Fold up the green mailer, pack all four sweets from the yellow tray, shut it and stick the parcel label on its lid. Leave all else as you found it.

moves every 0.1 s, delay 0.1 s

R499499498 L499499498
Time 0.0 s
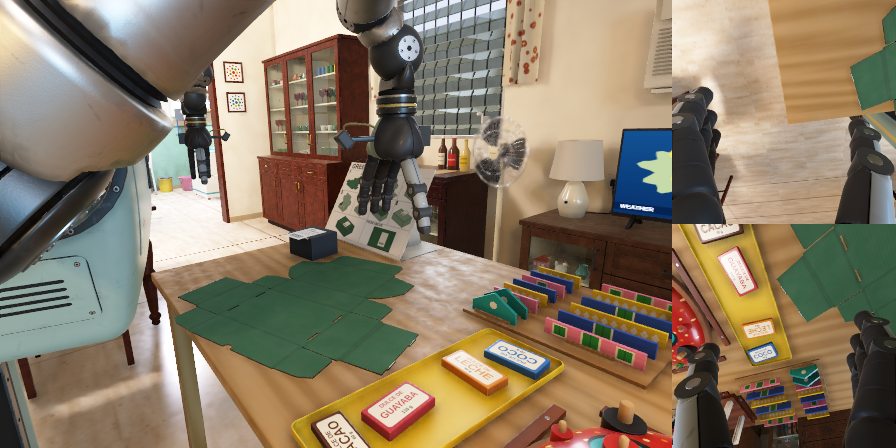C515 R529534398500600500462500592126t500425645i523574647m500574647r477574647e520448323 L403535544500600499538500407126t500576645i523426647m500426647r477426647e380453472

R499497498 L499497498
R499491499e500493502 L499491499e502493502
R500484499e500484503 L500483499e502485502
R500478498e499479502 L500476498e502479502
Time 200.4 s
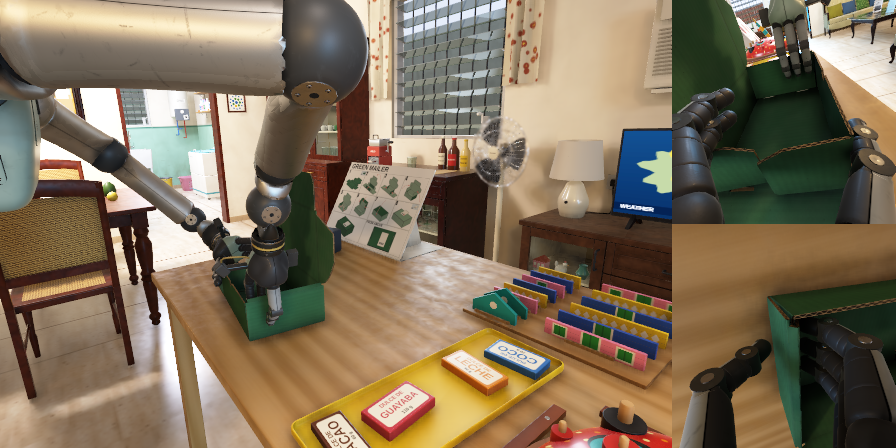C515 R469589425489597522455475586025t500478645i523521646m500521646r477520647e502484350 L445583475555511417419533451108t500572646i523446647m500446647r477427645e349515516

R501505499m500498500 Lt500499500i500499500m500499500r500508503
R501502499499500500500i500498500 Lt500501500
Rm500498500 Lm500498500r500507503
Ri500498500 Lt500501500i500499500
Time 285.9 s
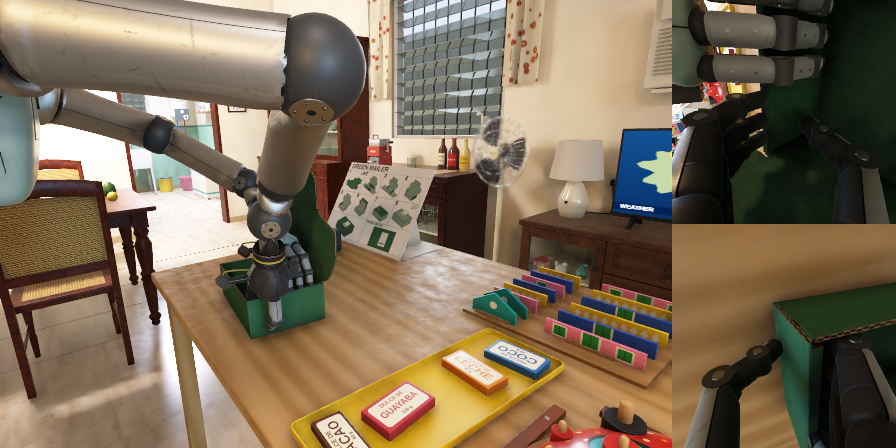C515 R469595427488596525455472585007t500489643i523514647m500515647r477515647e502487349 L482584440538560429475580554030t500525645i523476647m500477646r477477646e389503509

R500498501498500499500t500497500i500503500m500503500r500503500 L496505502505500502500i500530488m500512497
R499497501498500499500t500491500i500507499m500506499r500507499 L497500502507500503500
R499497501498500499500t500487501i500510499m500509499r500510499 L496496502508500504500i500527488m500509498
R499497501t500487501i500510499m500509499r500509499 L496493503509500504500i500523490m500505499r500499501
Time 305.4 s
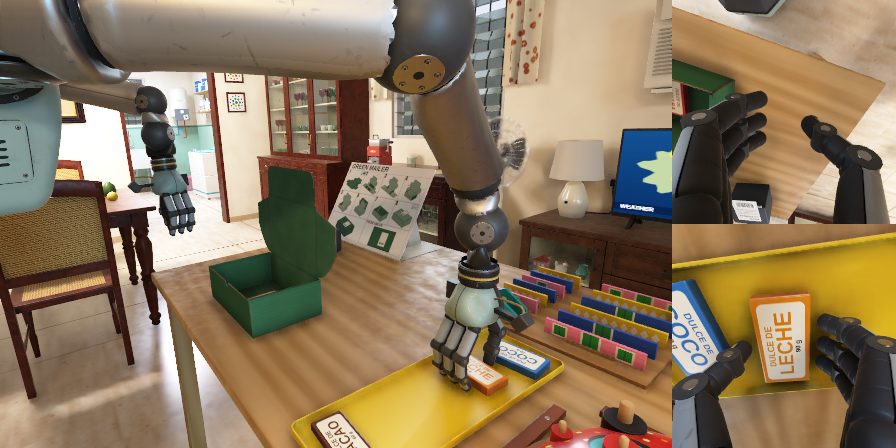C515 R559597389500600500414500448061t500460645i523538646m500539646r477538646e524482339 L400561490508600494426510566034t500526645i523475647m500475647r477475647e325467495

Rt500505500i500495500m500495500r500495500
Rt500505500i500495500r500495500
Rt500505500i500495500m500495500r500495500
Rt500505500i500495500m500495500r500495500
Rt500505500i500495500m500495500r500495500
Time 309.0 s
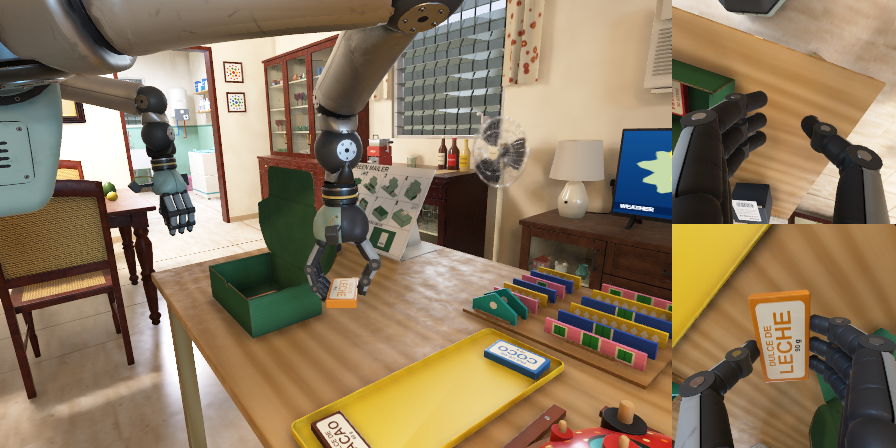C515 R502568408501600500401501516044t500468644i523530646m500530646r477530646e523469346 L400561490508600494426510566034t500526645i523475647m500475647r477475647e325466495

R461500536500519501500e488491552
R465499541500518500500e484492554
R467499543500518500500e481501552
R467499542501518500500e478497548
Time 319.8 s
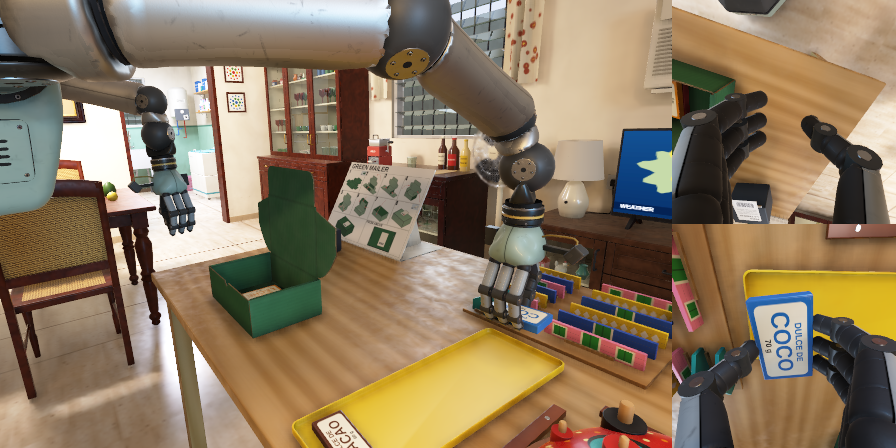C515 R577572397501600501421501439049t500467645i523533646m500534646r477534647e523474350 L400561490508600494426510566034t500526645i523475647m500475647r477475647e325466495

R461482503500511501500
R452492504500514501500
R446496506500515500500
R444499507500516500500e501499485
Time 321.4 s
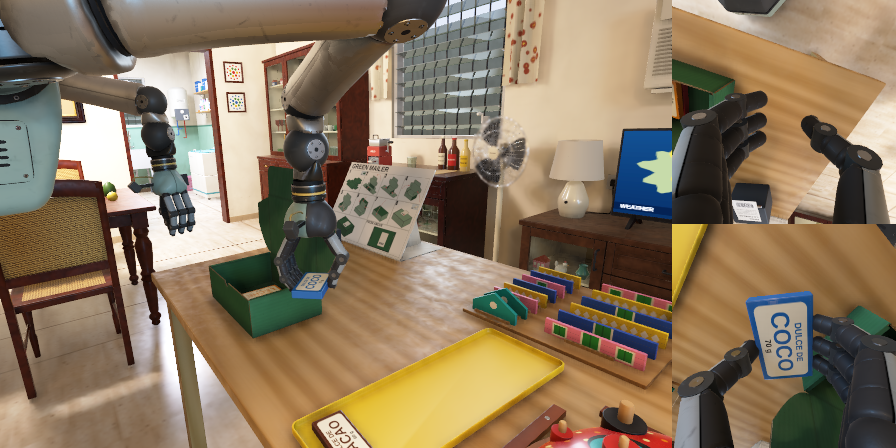C515 R490568418500600500404500530049t500467645i523533646m500534646r477534647e521468358 L400561490508600494426510566034t500526645i523475647m500475647r477475647e325466495

R467499543500520500500e480494552
R467499543501520500500e477500549
R467498544501521500500e472497549
R467499543501521500500e468495547
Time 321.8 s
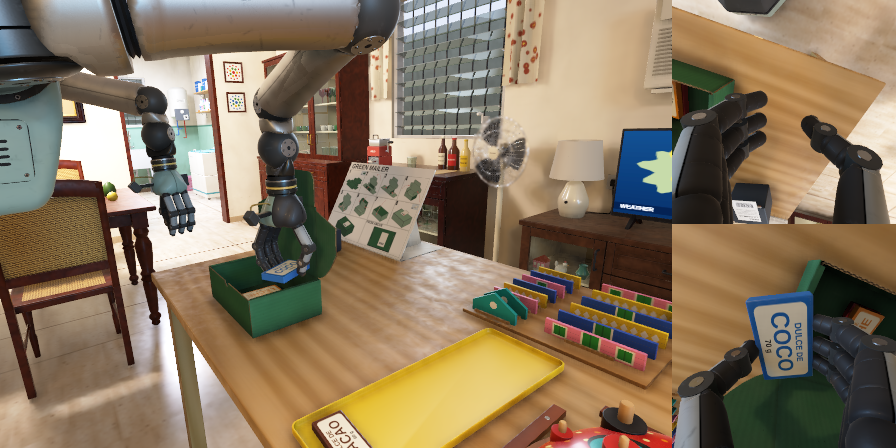C515 R476568438501600500418500557049t500467645i523533646m500534646r477534647e511466381 L400561490508600494426510566034t500526645i523475647m500475647r477475647e325466495

R467499543501520500500
R470503539500518500500
R474508535501516500500
R481520525501512500500
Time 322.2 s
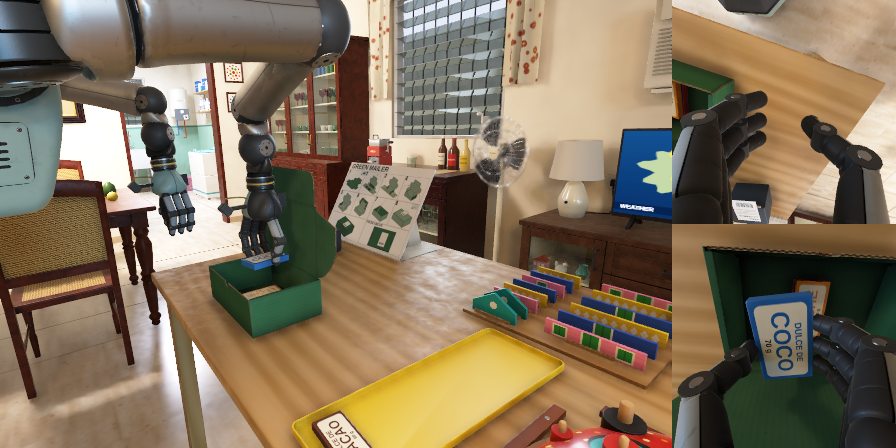C515 R463570456501600500437500578049t500467645i523533646m500534646r477534647e497469398 L400561490508600494426510566034t500526645i523475647m500475647r477475647e325466495

R488531514501508500500
R495537506
R499536501
R500529498e494515503
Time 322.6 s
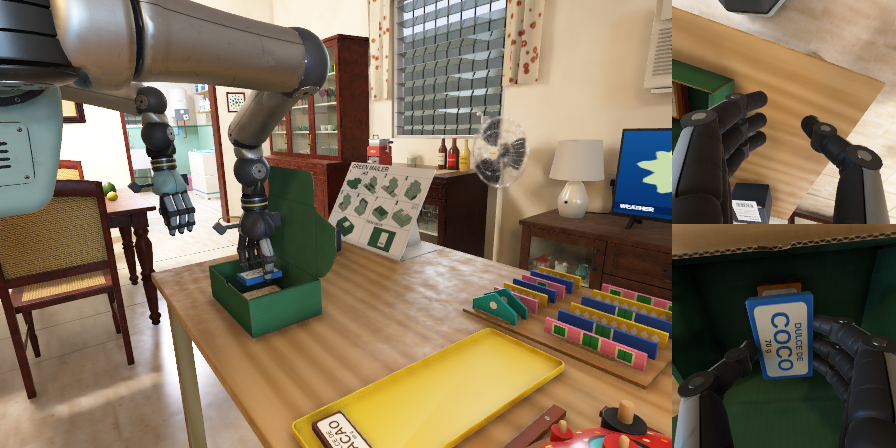C515 R460585461500600500443500582049t500467645i523533646m500534646r477534647e492480403 L400561490508600494426510566034t500526645i523475647m500475647r477475647e325466495

R500521498e494511504
R500510499
hold
hold
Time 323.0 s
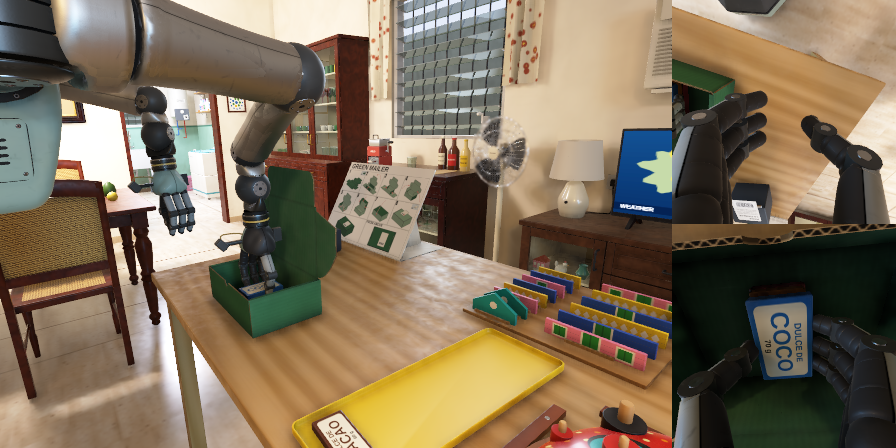C515 R460590461501600501443500582049t500467645i523533646m500534646r477534647e490483403 L400561490508600494426510566034t500526645i523475647m500475647r477475647e325466495

hold
Rt500512497i500493499m500493499r500493499
Rt500500501i500499500m500499500r500499500
Rt500499500i500501500m500501500r500501500
hold
R500500498t500500499i500501500m500501500r500501500
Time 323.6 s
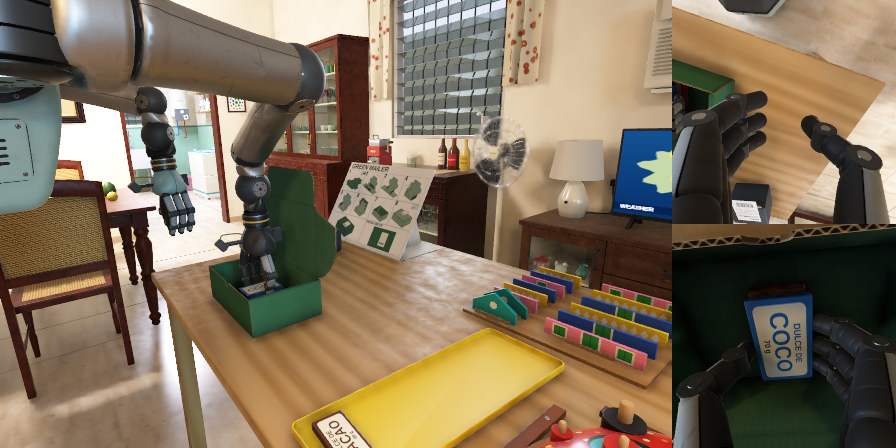C515 R460590461501600501443500582053t500464645i523534646m500535646r477535647e490483403 L400561490508600494426510566034t500526645i523475647m500475647r477475647e325466495

Ri500501500m500501500r500501500
Rt500496500i500505500m500505500r500505500
Rt500492500i500508500m500507500r500507500
Ri500506500m500506500r500505500
Rt500496500i500503500m500502500r500502500
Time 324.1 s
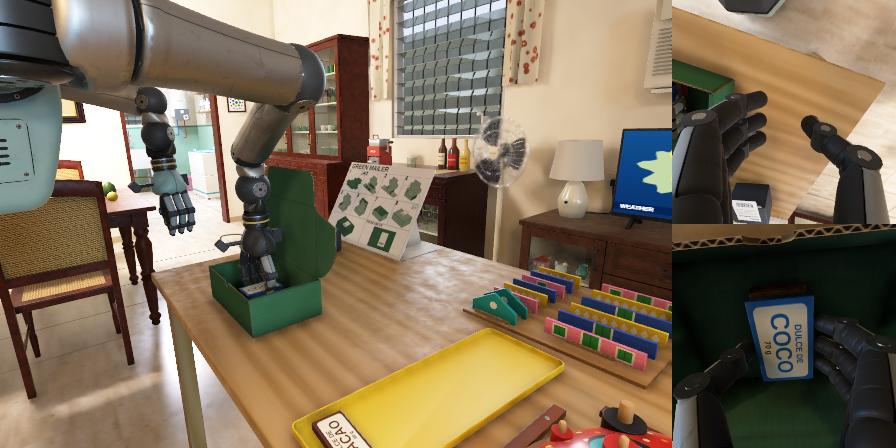C515 R460590461501600500443500582062t500460645i523540646m500540646r477540647e490483403 L400561490508600494426510566034t500526645i523475647m500475647r477475647e325466495

hold
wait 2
R500498499
R500490499
R500477498
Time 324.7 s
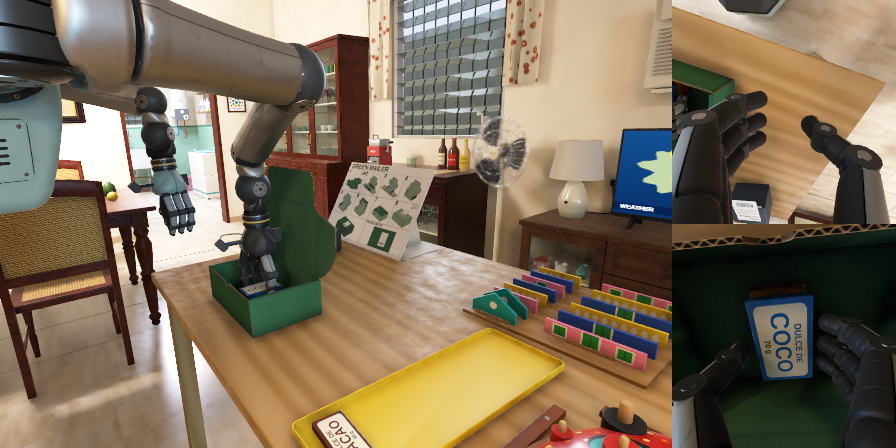C515 R460589461501600501443500582065t500458645i523541646m500541646r477541647e491482403 L400561490508600494426510566034t500526645i523475647m500475647r477475647e325466495

R501464496
R503456493500498500500
R509459483500493500500
R517472468499487499500e524476477
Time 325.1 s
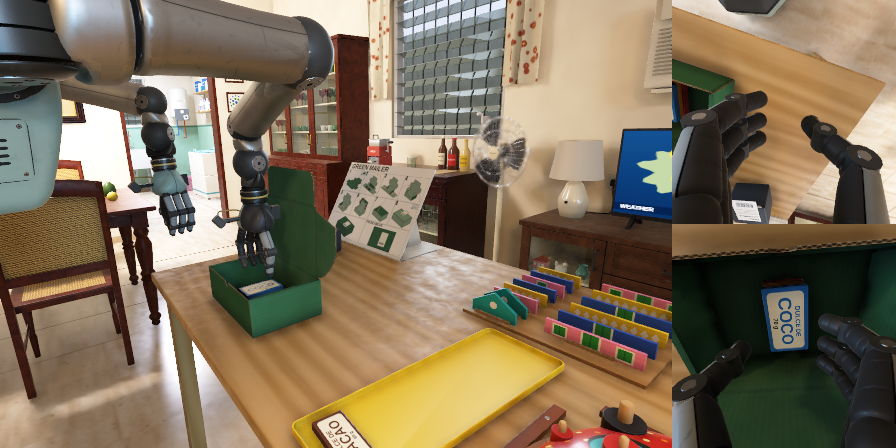C515 R461572458501600501439500579065t500458645i523541646m500541646r477541647e496472399 L400561490508600494426510566034t500526645i523475647m500475647r477475647e325466495

R523486455499482499500e529481469
R528494448499479499500e531487463
R529498445499477499500e530490459
R529500444499477499500e527491457
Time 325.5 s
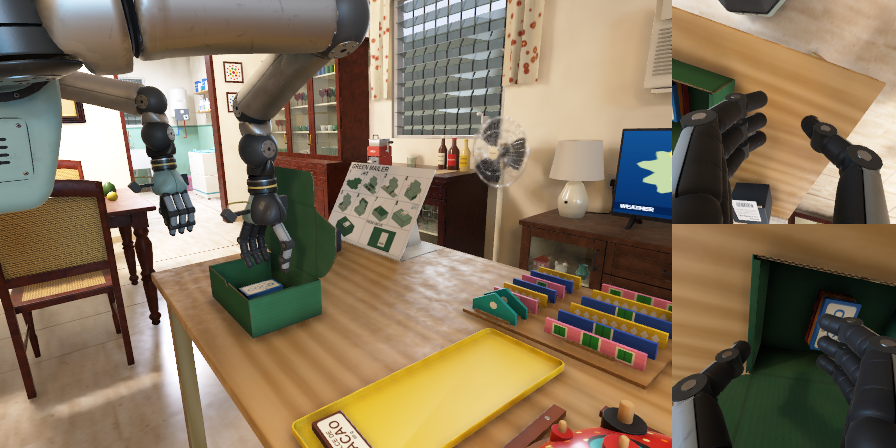C515 R472569437503600501418502557065t500458645i523541646m500541646r477541647e509465382 L400561490508600494426510566034t500526645i523475647m500475647r477475647e325466495

R529499444499477499500
R529499445499477498500
R529500445499477498500
R529499446499477499500
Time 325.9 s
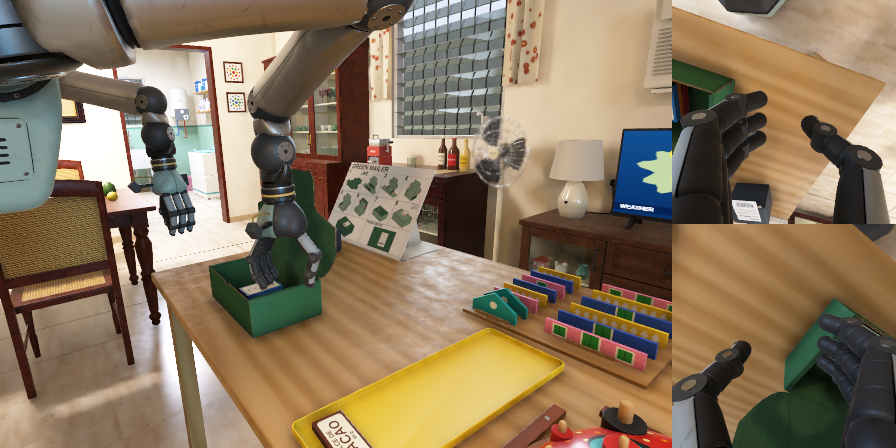C515 R485568413505600502403504525065t500458645i523541646m500541646r477541647e520462359 L400561490508600494426510566034t500526645i523475647m500475647r477475647e325466495

R529499445499477499500e512498439
R529499444499477498500e508499435
R528499444499477498500e503505430
R528499445500477499500e496517423
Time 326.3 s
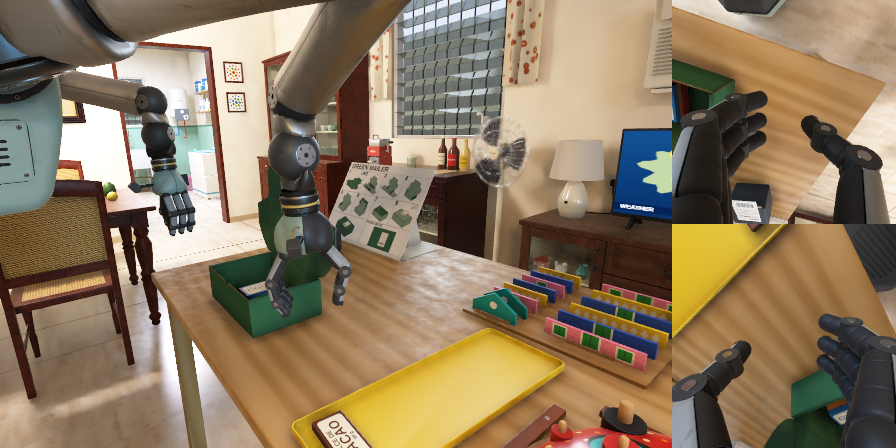C515 R497568389506600503401507491065t500458645i523541646m500541646r477541647e523463330 L400561490508600494426510566034t500526645i523475647m500475647r477475647e325466495

R529500445500477499500e488523418
R529499445499477498500
R525504451499478498500
R519512462500483498500
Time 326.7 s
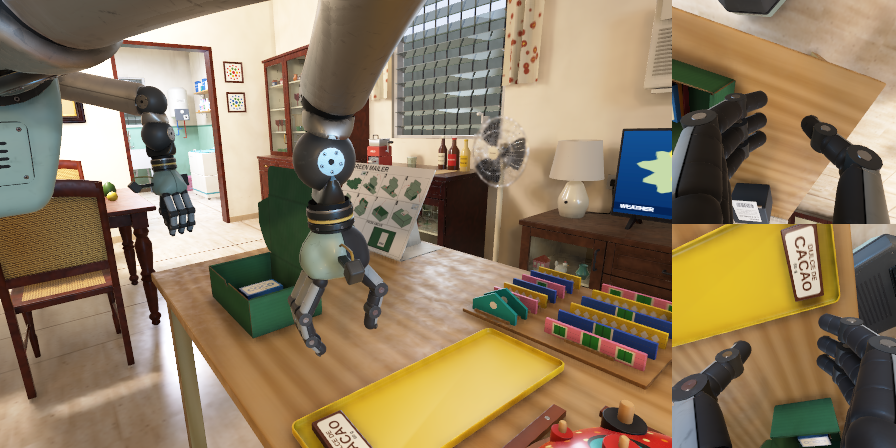C515 R509569366507600505410508458065t500458645i523541646m500541646r477541647e515473295 L400561490508600494426510566034t500526645i523475647m500475647r477475647e325466495

R513521475500489499500
R506528489499495499500
R502526497
R499512500
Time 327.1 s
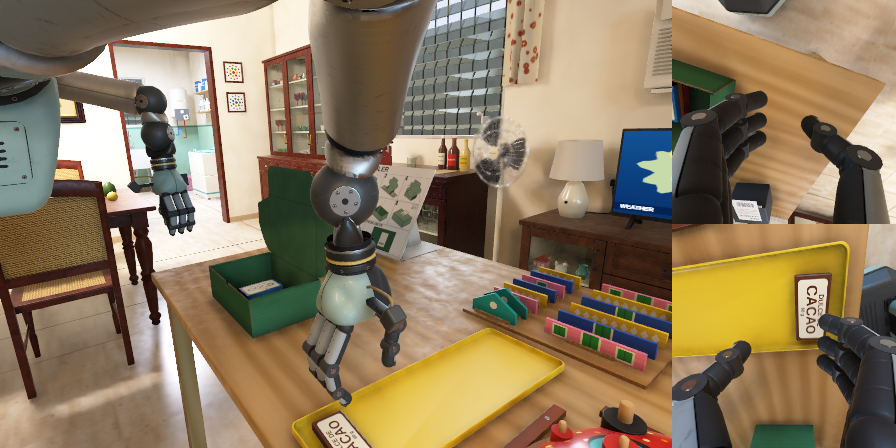C515 R513580359508600505414509449065t500458645i523541646m500541646r477541647e512477289 L400561490508600494426510566034t500526645i523475647m500475647r477475647e325466495

hold
hold
hold
R503517499500501500500i500499500r500499500
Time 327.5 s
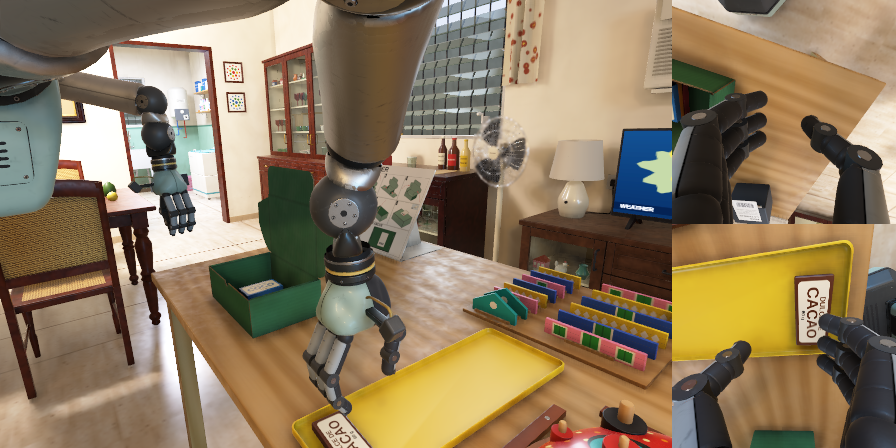C515 R513580359508600505414509449065t500458645i523541646m500541646r477541647e511477289 L400561490508600494426510566034t500526645i523475647m500475647r477475647e325466495

R506534499500502500500e506507511
R504535498e505511510
R501525499e503511506
R502511501e503504507
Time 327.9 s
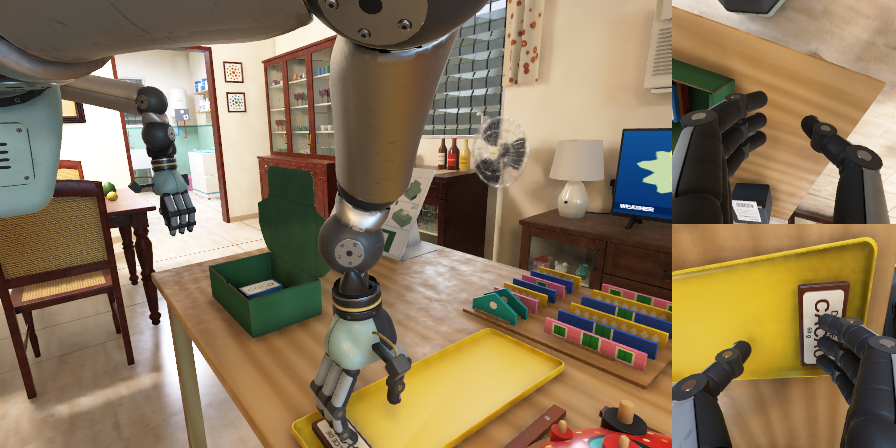C515 R515594359508600504413509451065t500458645i523540646m500541646r477541647e514481293 L400561490508600494426510566034t500526645i523475647m500475647r477475647e325466495

R504503503
R507502504
R508502505m500499501
R508502505
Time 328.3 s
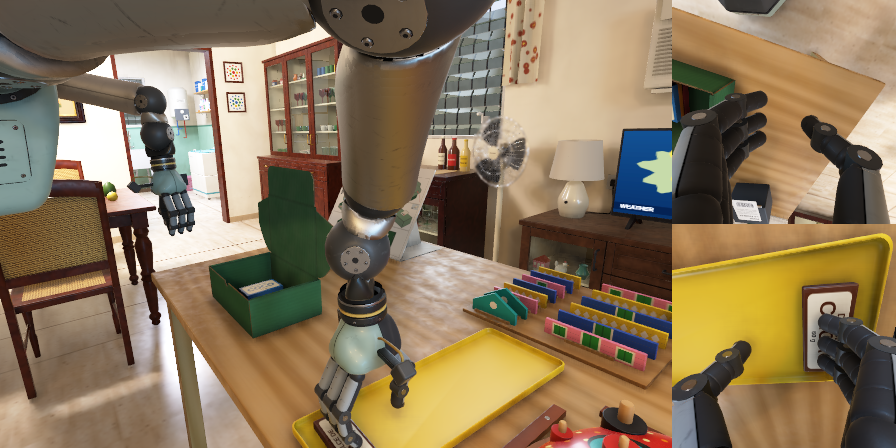C515 R517594360507600504413508450066t500458645i523541646m500541646r477542646e515481295 L400561490508600494426510566034t500526645i523475647m500475647r477475647e325466495

R508500504i500499501r500497501
R504491501i500500501m500497501
R497480497500501500500
R481475489498500504500m500499500
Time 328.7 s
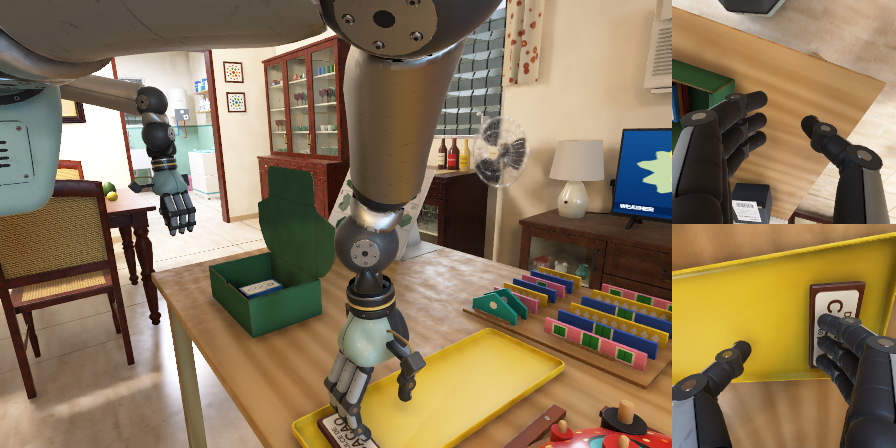C515 R518590361506600504413508451064t500458645i523540647m500540647r477540647e514480294 L400561490507600494426510566034t500526645i523475647m500475647r477475647e325466495

R470477482496500506500r500500499
R478486486497500504500
R491495495
Rr500501500
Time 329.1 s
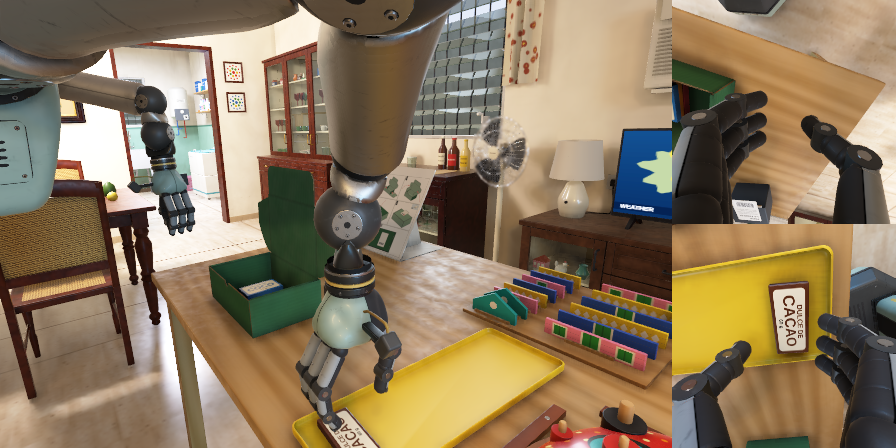C515 R510584356501600501413501451065t500458645i523541647m500540647r477539646e512479290 L400561490508600494426510566034t500526645i523475647m500475647r477475647e325466495

R500500500
hold
hold
R497516498500500501500t500501500m500499499r500499500
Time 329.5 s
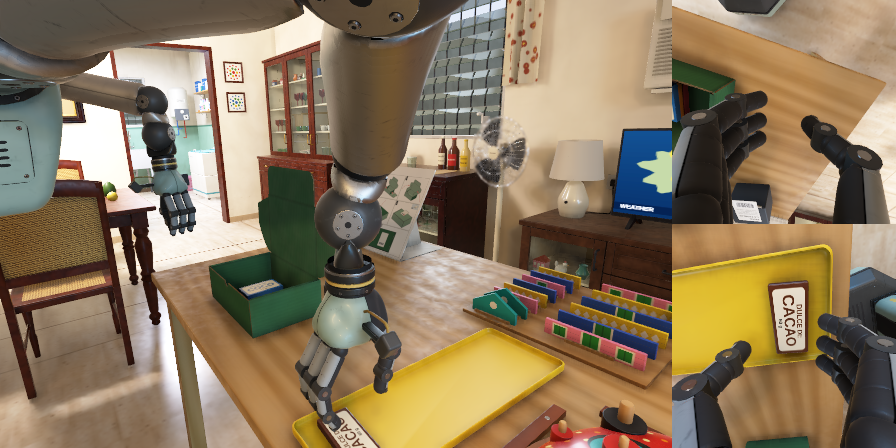C515 R510584356501600500413501451065t500458645i523541647m500540647r477540646e512479290 L400561490508600494426510566034t500526645i523475647m500475647r477475647e325466495

R495533497t500505500i500498499m500497499r500497500
R496534497t500502500i500499499m500499499r500499500
R498524498t500504500i500498499m500498500r500498500
R499512499500500500500t500500501i500499500m500500501r500500501
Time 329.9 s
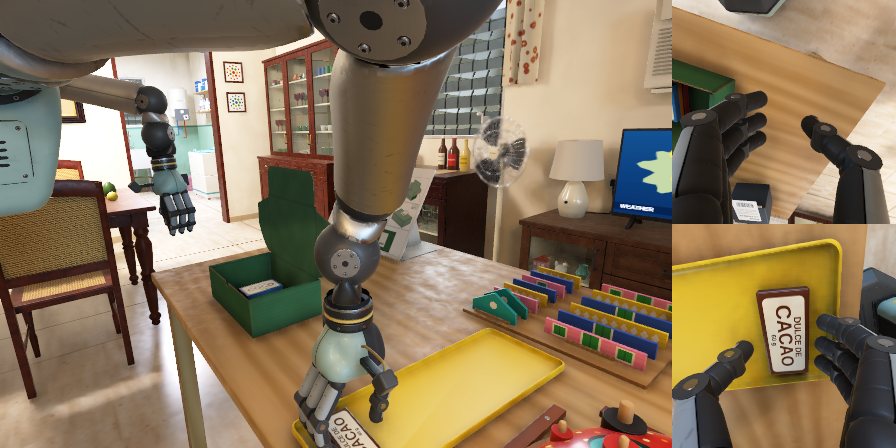C515 R509597355499600500413499451060t500460645i523539646m500538646r477539646e514482295 L400561490508600494426510566034t500526645i523475647m500475647r477475647e325466495

Rt500499500r500500501
Rm500501500r500501500
R499501499r500501500
Rt500502500i500498500m500498500r500498500
Rt500505500i500495500m500495500r500495500
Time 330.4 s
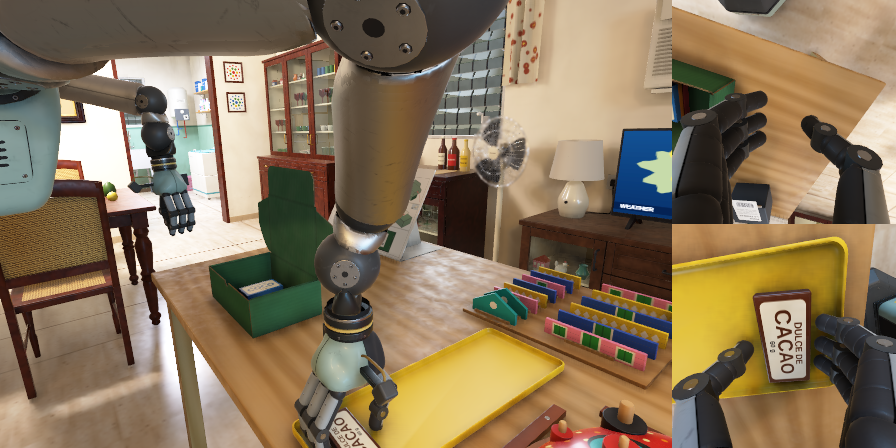C515 R509598355499600500413499451060t500460645i523538646m500538646r477538647e514482295 L400561490508600494426510566034t500526645i523475647m500475647r477475647e325466495

hold
Ri500495500m500495500r500495500
Rt500505500i500495500m500495500r500495500
R499501499t500505500i500495500m500495500r500495500
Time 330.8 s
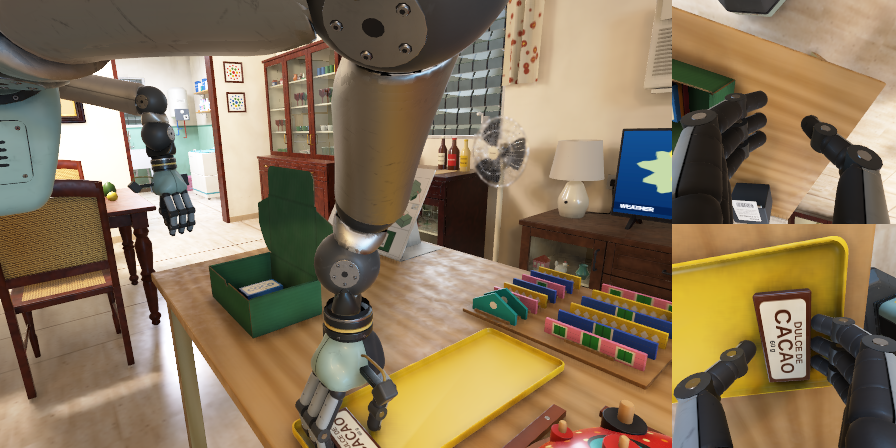C515 R509598355499600500413500451052t500463645i523533646m500533647r477534647e514482295 L400561490508600494426510566034t500526645i523475647m500475647r477475647e325466495

Rt500505500i500495500m500495500r500495500
Rt500505500i500495500m500495500r500495500
Rt500505500i500495500m500495500r500495500
Rt500501500i500495500m500495500r500495500
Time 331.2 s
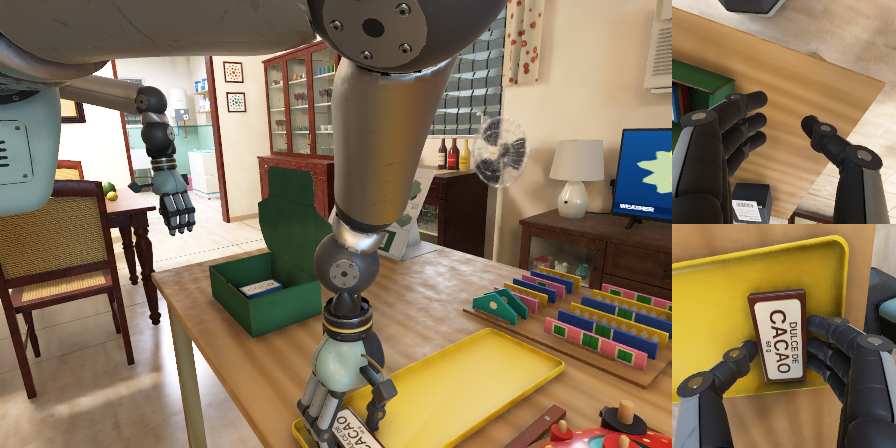C515 R509597355500600500413500451045t500465645i523528647m500528647r477529647e515482295 L400561490508600494426510566034t500526645i523475647m500475647r477475647e325466495

Ri500499500m500499500r500499500
Rt500510498i500496499m500496499r500496499
Rt500520495i500492498m500492498r500492498
Rt500526492i500488497m500488497r500488497
hold
Ri500487497m500487497r500487497
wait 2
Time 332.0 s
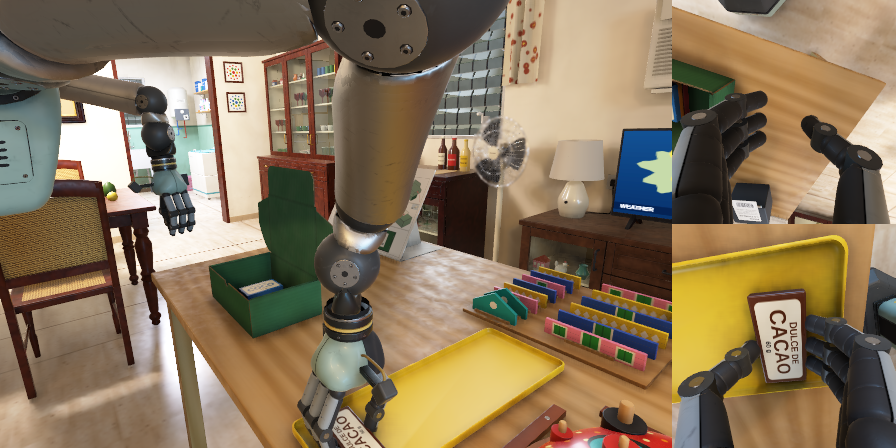C515 R509598355499600500413499451042t500468644i523528646m500528646r477528647e515482295 L400561490508600494426510566034t500526645i523475647m500475647r477475647e325466495

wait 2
R500488499
R500474499
R499459500
R498450500
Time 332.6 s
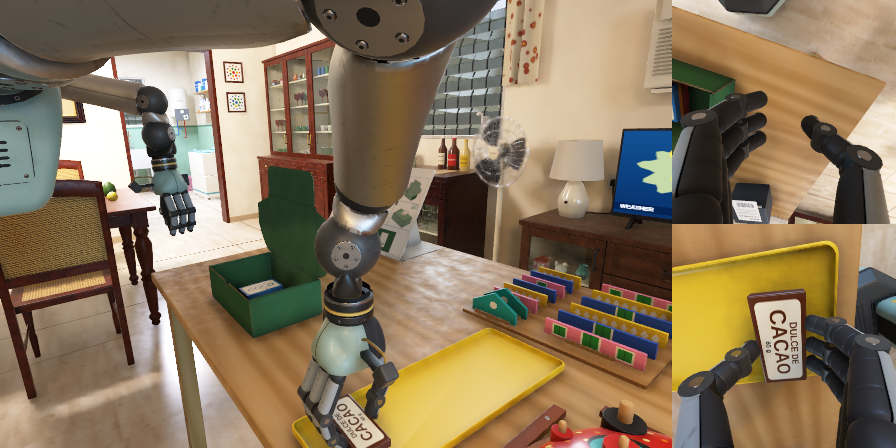C515 R509587355499600500413499451042t500468644i523528646m500528646r477528647e512480291 L400561490508600494426510566034t500526645i523475647m500475647r477475647e325466495

R497450505500502500500
R494456512499505500500
R489469524499510500500
R483483535499514500500
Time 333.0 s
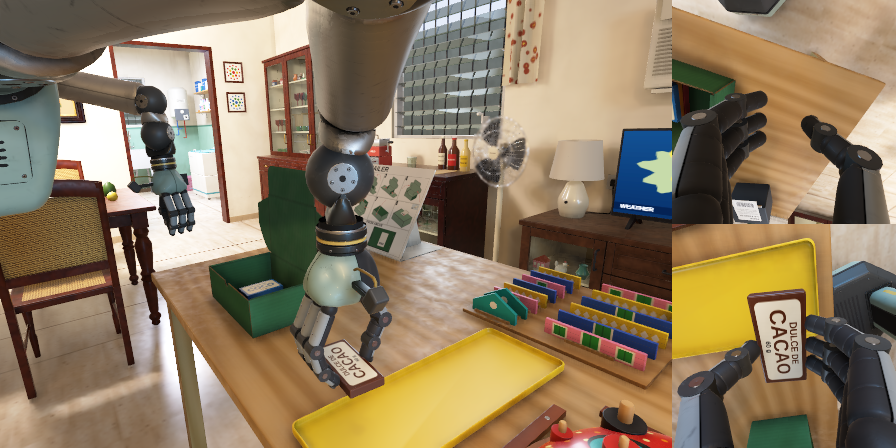C515 R506569361500600500409500458042t500468644i523527646m500528646r477528647e513477292 L400561490508600494426510566034t500526645i523475647m500475647r477475647e325466495

R478492544499517500500e525493555
R476497548500519500500e522488564 Le501499500
R475499550500521500500e517482571
R475499549500521500500e511482570
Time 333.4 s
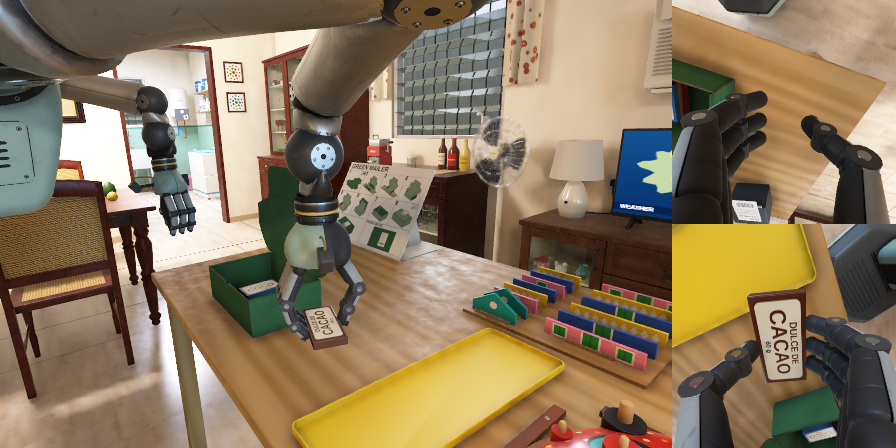C515 R497568382499600500401499485042t500468644i523527646m500528646r477528647e523472318 L400561490507600494426510566034t500526645i523475647m500475647r477475647e325466495

R475499549500521500500e505488568
R476499549500521500500
R475499550500521500500e494494564
R475499550501521500500e488490562
